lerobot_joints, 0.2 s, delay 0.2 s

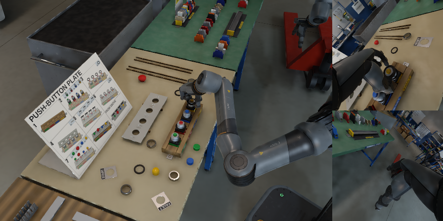R joints 75 120 -72 123 -106 77 -100, 441 -430 152, 0 0 -100, 58 -82 0, 96, tips 17 -13 122, 29 106 123, 6 107 125, -18 107 121. L joints 35 64 -34 117 49 -71 43, 601 225 70, 0 -1 -100, -99 16 0, 21, tips 17 -20 108, 26 -71 110, 6 -45 64, -14 -42 56. Torso joints 619. Base. Camera 20 1018 991, 48 -52 -71, -74 -67 0
{"right_j1.pos": 75.0, "right_j2.pos": 120.1, "right_j3.pos": -71.7, "right_j4.pos": 122.6, "right_j5.pos": -105.8, "right_j6.pos": 76.9, "right_j7.pos": -99.7, "right_grip.pos": 100, "right_thumb_x.pos": 16.9, "right_thumb_y.pos": -12.7, "right_thumb_z.pos": 121.9, "right_index_x.pos": 29.1, "right_index_y.pos": 106.0, "right_index_z.pos": 123.5, "right_middle_x.pos": 5.6, "right_middle_y.pos": 107.0, "right_middle_z.pos": 124.6, "right_ring_x.pos": -18.0, "right_ring_y.pos": 106.8, "right_ring_z.pos": 121.1, "left_j1.pos": 34.5, "left_j2.pos": 64.1, "left_j3.pos": -34.0, "left_j4.pos": 117.2, "left_j5.pos": 49.4, "left_j6.pos": -70.9, "left_j7.pos": 42.7, "left_grip.pos": 22, "left_thumb_x.pos": 16.5, "left_thumb_y.pos": -20.1, "left_thumb_z.pos": 108.0, "left_index_x.pos": 26.1, "left_index_y.pos": -71.0, "left_index_z.pos": 109.7, "left_middle_x.pos": 5.6, "left_middle_y.pos": -45.0, "left_middle_z.pos": 63.5, "left_ring_x.pos": -13.5, "left_ring_y.pos": -42.4, "left_ring_z.pos": 56.2, "t1.pos": 619.5, "forward.pos": 0.0, "left.pos": 0.0, "turn_left.pos": 0.0}

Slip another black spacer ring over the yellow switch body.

{"right_j1.pos": 75.0, "right_j2.pos": 120.1, "right_j3.pos": -71.7, "right_j4.pos": 122.6, "right_j5.pos": -105.8, "right_j6.pos": 76.9, "right_j7.pos": -99.7, "right_grip.pos": 100, "right_thumb_x.pos": 16.8, "right_thumb_y.pos": -12.7, "right_thumb_z.pos": 121.9, "right_index_x.pos": 29.1, "right_index_y.pos": 105.9, "right_index_z.pos": 123.5, "right_middle_x.pos": 5.6, "right_middle_y.pos": 107.0, "right_middle_z.pos": 124.6, "right_ring_x.pos": -18.0, "right_ring_y.pos": 106.8, "right_ring_z.pos": 121.1, "left_j1.pos": 33.7, "left_j2.pos": 63.8, "left_j3.pos": -34.5, "left_j4.pos": 116.7, "left_j5.pos": 48.4, "left_j6.pos": -69.9, "left_j7.pos": 42.6, "left_grip.pos": 7, "left_thumb_x.pos": 18.5, "left_thumb_y.pos": -25.1, "left_thumb_z.pos": 105.9, "left_index_x.pos": 25.1, "left_index_y.pos": -65.0, "left_index_z.pos": 106.7, "left_middle_x.pos": 5.6, "left_middle_y.pos": -44.8, "left_middle_z.pos": 64.2, "left_ring_x.pos": -13.4, "left_ring_y.pos": -42.5, "left_ring_z.pos": 56.2, "t1.pos": 619.5, "forward.pos": 0.0, "left.pos": 0.0, "turn_left.pos": 0.0}
